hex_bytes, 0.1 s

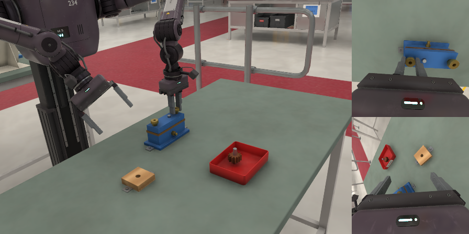R -207 375 837, 61 76 -21, -79 56 -27, 110. L -30 456 1059, 0 100 0, -65 0 -76, 26. Base. Camera 552, -3 42 91, 100 6 0

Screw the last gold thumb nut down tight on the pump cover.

80080080080080080000F8018008047FF800AA0FF1800800800
